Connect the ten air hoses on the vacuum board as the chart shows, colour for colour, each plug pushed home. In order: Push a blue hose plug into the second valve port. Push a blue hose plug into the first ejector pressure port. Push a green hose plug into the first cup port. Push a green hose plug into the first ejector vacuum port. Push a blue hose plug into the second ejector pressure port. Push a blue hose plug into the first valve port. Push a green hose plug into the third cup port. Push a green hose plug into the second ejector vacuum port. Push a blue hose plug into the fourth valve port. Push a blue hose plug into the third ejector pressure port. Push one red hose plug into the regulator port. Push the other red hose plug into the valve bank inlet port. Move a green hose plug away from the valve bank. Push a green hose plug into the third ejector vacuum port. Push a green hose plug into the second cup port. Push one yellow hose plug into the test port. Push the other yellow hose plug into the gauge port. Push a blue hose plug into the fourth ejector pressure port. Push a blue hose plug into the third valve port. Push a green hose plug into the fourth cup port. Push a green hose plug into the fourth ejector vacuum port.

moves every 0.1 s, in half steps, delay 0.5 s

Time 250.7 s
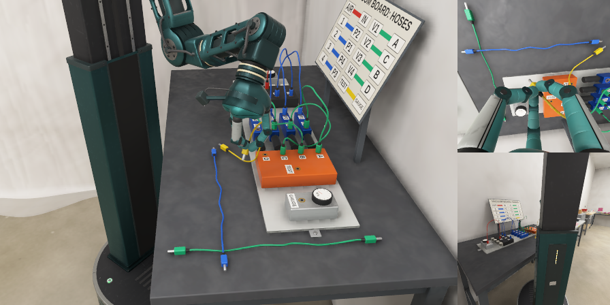C533 R510624444500599512547489588002t500500645i511507652m488507652e472583496

R532536513513502487500
R513526506505502492500
R506516501
hold
R500504500
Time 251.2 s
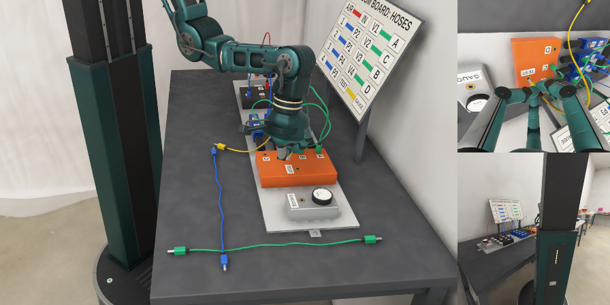C533 R536636458519586548537449577002t500500645i511507652m488507652e482577488

hold
hold
hold
R499506498506498499500
R498512497511498498500
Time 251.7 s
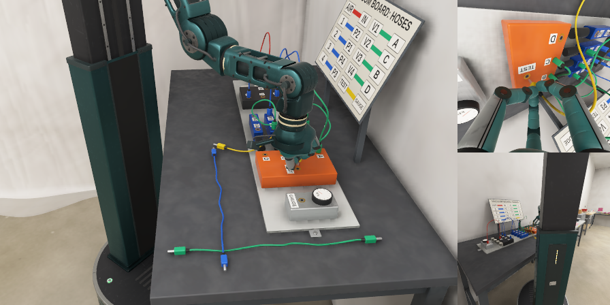C533 R540641460524581553534442573002t500500645i511507652m488507652e484576486

R500514496509498499500
R499514498
R501516502
R500516504
R500518504
